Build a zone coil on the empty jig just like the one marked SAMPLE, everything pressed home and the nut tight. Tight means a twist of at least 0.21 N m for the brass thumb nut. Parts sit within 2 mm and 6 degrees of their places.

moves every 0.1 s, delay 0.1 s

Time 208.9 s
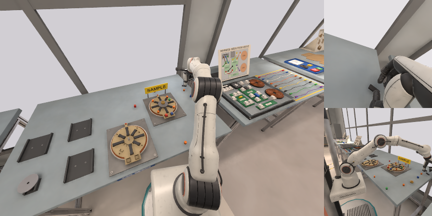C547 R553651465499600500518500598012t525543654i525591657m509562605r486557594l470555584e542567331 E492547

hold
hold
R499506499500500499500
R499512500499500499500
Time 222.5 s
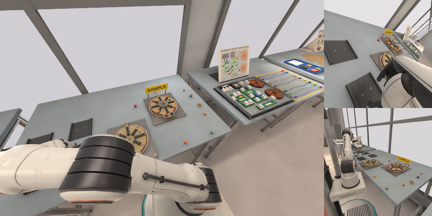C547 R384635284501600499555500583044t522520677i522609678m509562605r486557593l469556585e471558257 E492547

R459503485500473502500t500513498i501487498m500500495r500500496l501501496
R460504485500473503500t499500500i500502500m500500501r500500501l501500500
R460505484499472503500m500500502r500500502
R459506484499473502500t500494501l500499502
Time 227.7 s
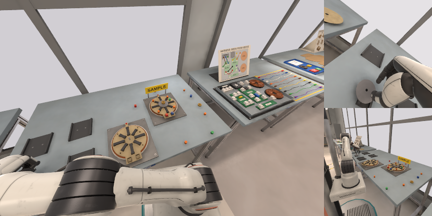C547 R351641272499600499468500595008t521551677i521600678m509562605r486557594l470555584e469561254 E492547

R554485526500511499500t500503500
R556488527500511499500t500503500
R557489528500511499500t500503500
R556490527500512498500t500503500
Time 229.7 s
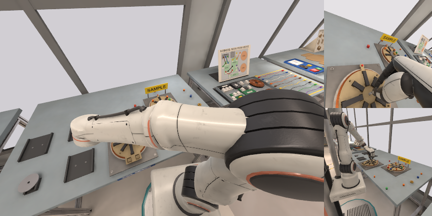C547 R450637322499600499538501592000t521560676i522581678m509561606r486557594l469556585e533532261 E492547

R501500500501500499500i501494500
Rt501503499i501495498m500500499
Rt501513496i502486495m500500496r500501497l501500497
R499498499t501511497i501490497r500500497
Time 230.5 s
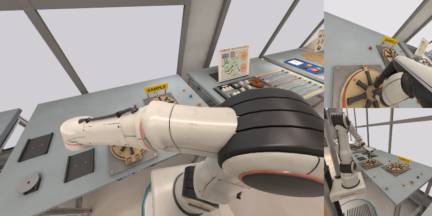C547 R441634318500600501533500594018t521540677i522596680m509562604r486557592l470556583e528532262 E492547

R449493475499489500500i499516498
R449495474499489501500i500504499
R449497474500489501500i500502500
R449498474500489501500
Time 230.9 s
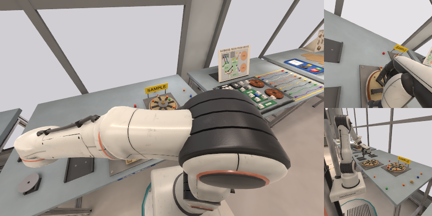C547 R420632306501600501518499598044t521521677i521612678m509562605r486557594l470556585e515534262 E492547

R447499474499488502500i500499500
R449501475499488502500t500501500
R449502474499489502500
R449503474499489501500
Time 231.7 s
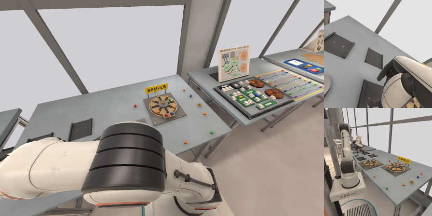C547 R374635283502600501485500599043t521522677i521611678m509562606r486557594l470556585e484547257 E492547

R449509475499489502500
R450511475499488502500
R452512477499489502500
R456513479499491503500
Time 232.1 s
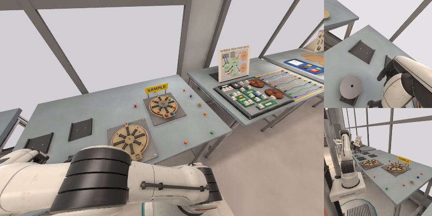C547 R353640272502600500469500595043t521522677i521611678m509562606r486557594l470556585e469561253 E492547

R467511484500493503500
R479507491500495502500
R490502497
hold
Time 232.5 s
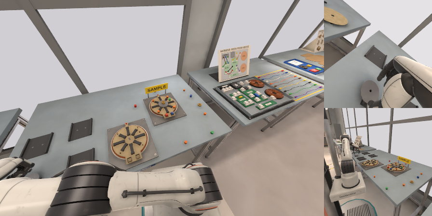C547 R342643267501600501462500593043t521522677i521611678m509562606r486557594l470556585e462571251 E492547

hold
hold
hold
R501504501
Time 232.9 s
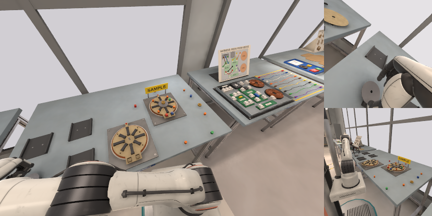C547 R342643267500600500462500593043t521522677i521611678m509562606r486557594l470556585e462570251 E492547

R501508501499500501500
R501510501
R501508501
R501506500
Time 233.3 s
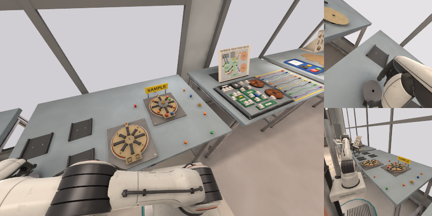C547 R342647267500600499462500593043t521522677i521611678m509562606r486557594l470556585e462570252 E492547

R501504500
hold
hold
hold
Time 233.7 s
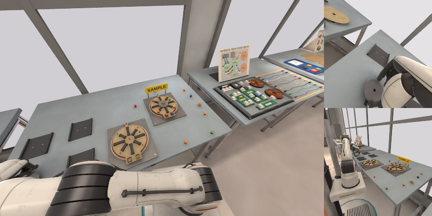C547 R342649267499600499462500593043t521522677i521611678m509562606r486557594l470556585e462570252 E492547

Rt500505500i500495500
hold
Rt500505500i500495500
Ri500496500
Rt501505499i501494499m500500497r500500498l500500498
Rt501507499i501492499m500500496r500501496l500500497
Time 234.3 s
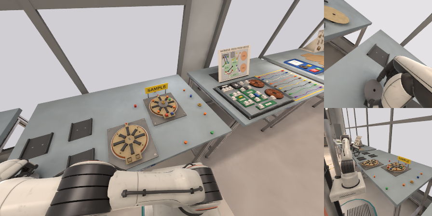C547 R342648267499600499462500593037t521526677i521607678m509562605r486557594l470556585e462570252 E492547

Rt501508499i501492499m500500496r500500496l501500496
Rt500507499i500493499m500500496r500501496l501501497
Rt500507499i500493499m500500496r500501497l500501497
Rt500508499i500492499m500501497r500501497
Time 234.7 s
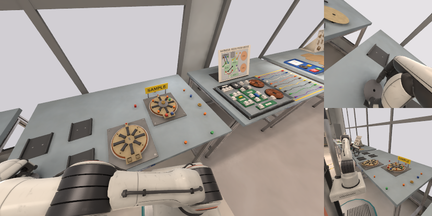C547 R342648267499600499462500593029t522531676i522601677m509562600r486558588l470556580e462570252 E492547

Rt500509499i501491499m500501498l500500498
Rt500510498i501490498m500500498r499501498
Rt501511498i502489498m500500498r499501498l501501498
Rt501512498i501488498m500500498
Rt501513498i501487498r500501498
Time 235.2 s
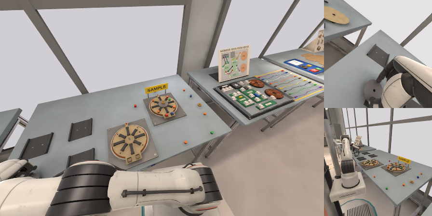C547 R342648267499600499462500593029t522531676i522601678m509562595r486559585l470558577e462570252 E492547

Rt501514497i501486497m500500498l500500499
Rt501515497i502485497r500500498l500500499
Rt501516497i502484496m500501498r500500498l500500498
Rt501518497i502483496m500501498r500501498
hold
R501500501t501520496i502481496m500500498r500501499l501501499
Rt501521495i502480495r500501498
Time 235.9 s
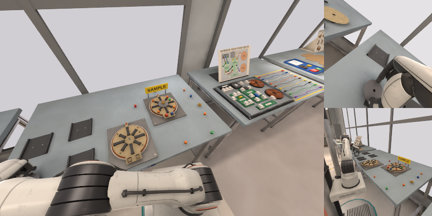C547 R342648267499600499462500593030t522531677i522601678m509563591r486560581l469558574e462570252 E492547

R501499501
R501498500
R501497500t502522495i503479495m500501499l500501499
R501495500
R501494501
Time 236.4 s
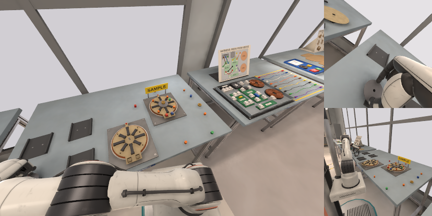C547 R342648267500600499462500593030t522531677i522601678m509564590r486561580l469559573e462570252 E492547

R501494501
R501495501
hold
hold
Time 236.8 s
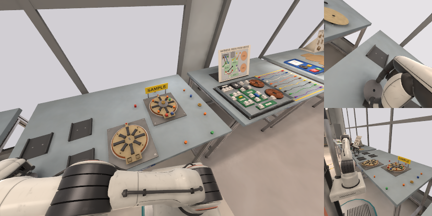C547 R342646267499600499462500593030t522531677i523601678m509564590r486561580l469560573e462570252 E492547

hold
R511494504500502501500
R522489510500504501500
R535484517500507500500
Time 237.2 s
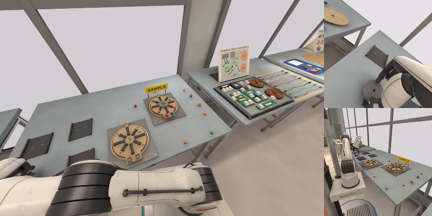C547 R345645268499600499464500593030t522531677i523601678m509564590r486561580l469560573e466565253 E492547

R546484522500509499500
R552485525500510500500
R554486527500511499500
R554489527500512498500
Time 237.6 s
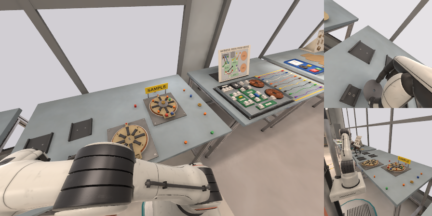C547 R364638278497600499476500597030t522531677i523601678m509564590r486561580l469560573e481549257 E492547

R554491526500511498500
R555492526500511498500
R554492526500511498500
R554494526501512498500
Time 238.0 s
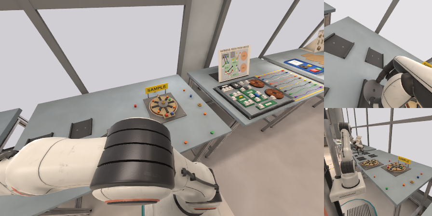C547 R384635288497600499491501600030t522531677i523601678m509564590r486561580l469560573e493542259 E492547

R554496526501512498500
R554498526500511498500
R555498526500511498500
R554499526501512498500
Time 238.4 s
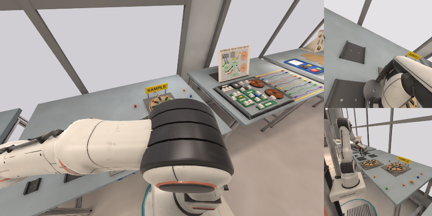C547 R407634300497600499507501600030t522531677i523601678m509564590r486561580l469560573e509535262 E492547

R554501526501512498500
R555503527500512498500
R554504526500511498500
R550506524501510498500
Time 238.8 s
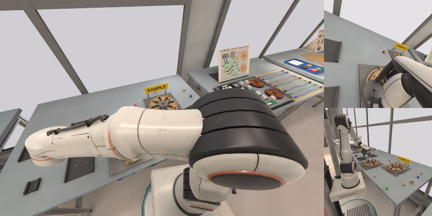C547 R433635313498600499526501597030t522531677i523601678m509564590r486561580l469560573e527532262 E492547

R544507521501510498500
R533506516501507498500
R520504509501504499500
R509502504501502499500
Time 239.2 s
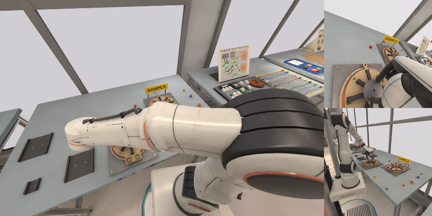C547 R449638321498600500537501593030t522531677i523601678m509564590r486561580l469560573e533532261 E492547

hold
hold
R500499500
hold
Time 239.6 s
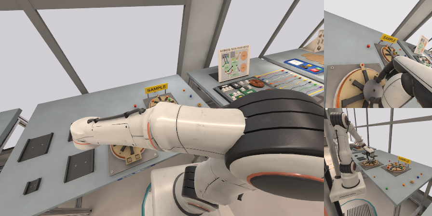C547 R450638321499600500538500593030t522531677i523601678m509564590r486561580l469560573e533532261 E492547

R501500500500500499500
R501502500
R500503500
R501504500
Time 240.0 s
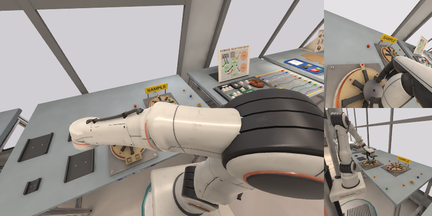C547 R450639321500600500538500593030t522531677i523601678m509564590r486561580l469560573e532532261 E492547

R501505500
R501506500
R501506500
R502505500
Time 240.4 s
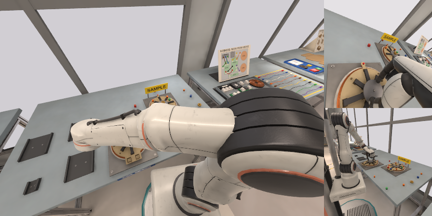C547 R450641321500600500538500593030t522531677i523601678m509564590r486561580l469560573e530532262 E492547

R502504500
R501503500
hold
hold
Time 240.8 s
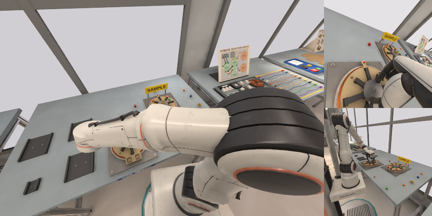C547 R450643321500600500538500593030t522531677i523601678m509564590r486561580l469560573e530532262 E492547

hold
Rt501519496i501482496m500499501l501499501
Rt500508498i500492498m500498506r499499502l500500503
R501499500t500496500i499504500m500498512r500497509l502496507
R501498500t500492500i499509500m500501510r500497512l501498506
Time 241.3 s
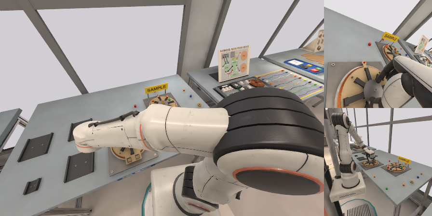C547 R450643321500600500538500593029t522531676i522601678m509562594r486560582l469559575e530532262 E492547

R501495500t500491500i499510500m500500509l500499504
R502491502t500495500i500505500r500499504l500499502
R507486513500501499500r500500502l500500502
R512482525500502499500l500500502
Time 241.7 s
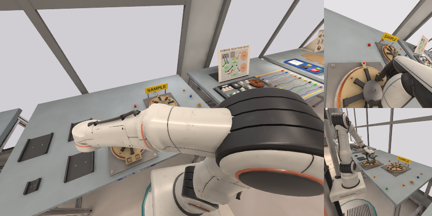C547 R450640322500600501538499593042t522523676i521610678m509562605r486557593l469556581e531532261 E492547

R514487531500502500500r500500501l500500503
R514494528
R509498517501501500500
R504499505l501499501
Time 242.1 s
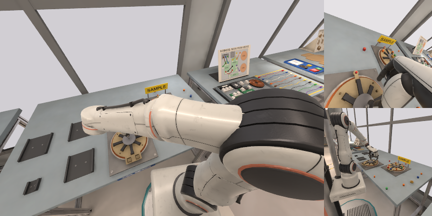C547 R456636334500600500540500592042t522523676i522610678m509562605r486557594l469556584e533532261 E492547

R501500500
hold
hold
hold
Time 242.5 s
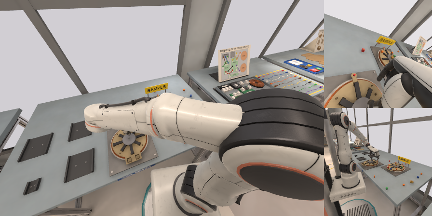C547 R456636334500600501540499591042t522523676i522610678m509562605r486557594l470555585e532532261 E492547

Rt500499501i500502501m500500501
Rt500491502i502511502m499501516
Rt500478502i506520502m498513544
Rt500473500i508530499m498553564
Rt500473497i509526497m501582550
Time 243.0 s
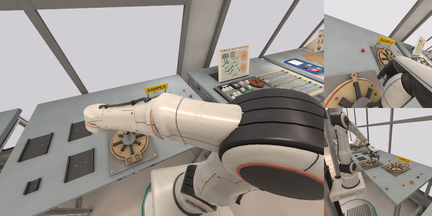C547 R456636334500600501540499591071t521506679i526628680m507569641r486557594l470555585e532532261 E492547

Rm502568522
Rm502531502
Rt500497499m501510499
hold
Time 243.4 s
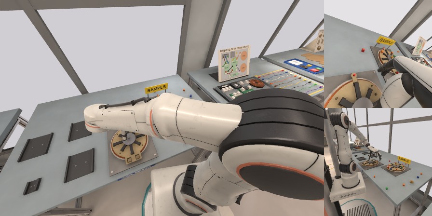C547 R456636334500600501540499591136t521485675i533648677m509646678r486557594l470555585e532532261 E492547

hold
R509497504t500507501i501498500m500497500
R518494509500501500500t500513502i501493501m500491500
R527492514500502500500t500516501i500488500m500487500
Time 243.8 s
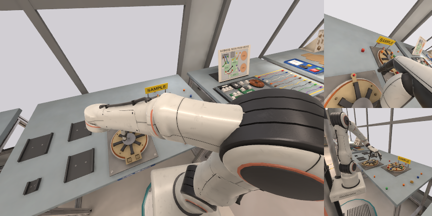C547 R458635336501600501541499591136t522489676i534646678m509647678r486557594l470555585e535532260 E492547

R534492518500502500500t500513500i500487500m500487500
R538493520500502500500t500510500i500488500m500488500
R539494519500503500500t500511500i500488500m500488500
R539494520t500514500i500487500m500488500
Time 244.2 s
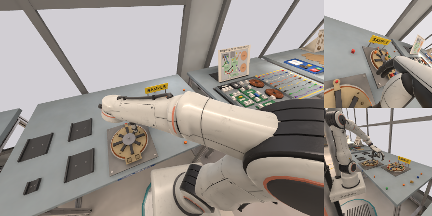C547 R472632343500600500543500590102t522506677i534629678m509630678r486557594l470555585e542532255 E492547

R538495520501502499500t500512500i500488500m500488500
R539496520501503499500t500510500i500488500m500488500
R539497520501503499500t500509500i500488500m500488500
R539497521501503499500t500508500i500488500m500488500
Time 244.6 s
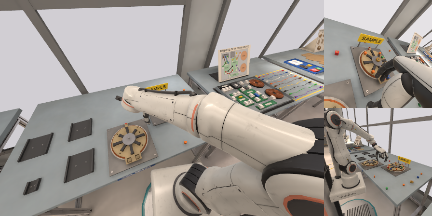C547 R486631351500600499546501589074t522520677i534614678m509615678r486557594l470555585e544533250 E492547

R538497520t500509500i500489500m500488500
R538498520502502499500t500508500i500495500m500495500
R539499520502503499500t500503500i500497500m500496500
R539500520501503499500t500499500m500499500
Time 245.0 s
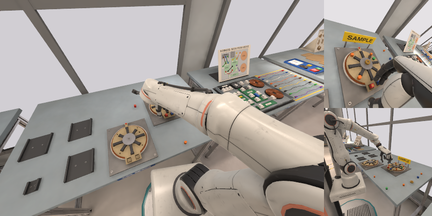C547 R505630361499600500549501587048t522532677i534601678m509601678r486557594l470555585e542533245 E492547

R539500520501503499500t500505499i500496500m500496500r500500498l500501499
R538501520t500502500i500499500m500499500r499500500l500501500
R538501520501502499500i500501500r499500500
R539502521501503499500m500501500r500500501l501500501
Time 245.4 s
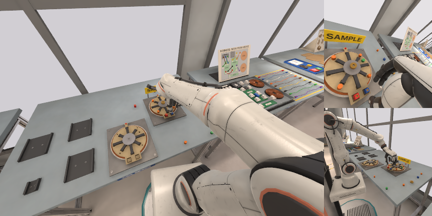C547 R522630370499600500552501586043t522534677i534598678m509599678r486557593l469556584e538533247 E492547

R538503521501503499500m500501500
R538505520501503499500
R538506520
R537508520501502499500
